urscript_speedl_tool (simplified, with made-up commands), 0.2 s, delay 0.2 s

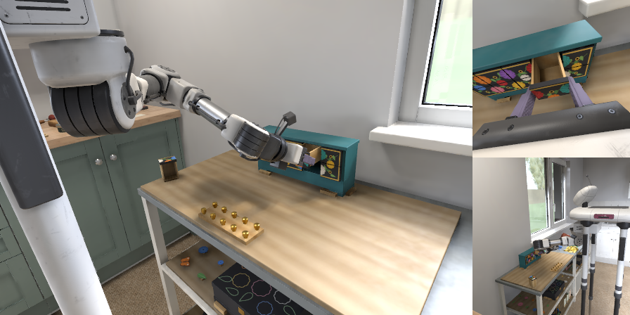R 161 293 705, 63 49 60, 69 -1 -72, 59. Base. Camera 427, -3 36 93, 100 8 0

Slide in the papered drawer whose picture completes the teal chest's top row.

speedl(in_tool([0.031, 0.001, 0.055, 0.02, 0.00, -0.01]), a=5)
rq_move(154)
set_base([0.000, 0.000, 0.00])
